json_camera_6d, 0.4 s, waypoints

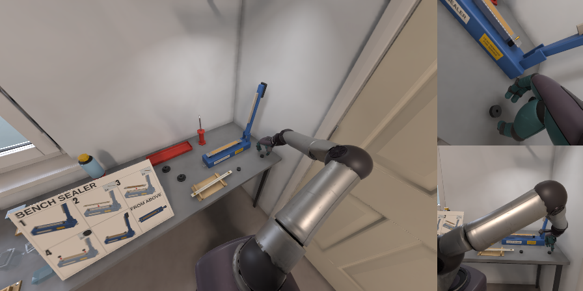R 291 39 949, 13 65 74, -64 -52 57, 43, tips 15 18 125, 24 75 125, 6 76 126, -10 40 65, -22 39 59. Base. Camera 1461, 0 -74 -67
{"arm": {"position": [0.291, 0.039, 0.949], "rotation": [-0.759, 0.551, -0.347, -0.637, -0.518, 0.571], "gripper": 0.043, "thumb": [0.015, 0.018, 0.125], "index": [0.024, 0.075, 0.125], "middle": [0.006, 0.076, 0.126], "ring": [-0.010, 0.040, 0.065], "little": [-0.022, 0.039, 0.059]}, "base": [0.000, 0.000, 0.000]}

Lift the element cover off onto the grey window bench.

{"arm": {"position": [0.291, 0.000, 0.914], "rotation": [-0.759, 0.550, -0.348, -0.637, -0.518, 0.571], "gripper": 0.043, "thumb": [0.015, 0.018, 0.125], "index": [0.024, 0.075, 0.125], "middle": [0.006, 0.076, 0.126], "ring": [-0.010, 0.040, 0.066], "little": [-0.021, 0.039, 0.059]}, "base": [0.000, 0.000, 0.000]}
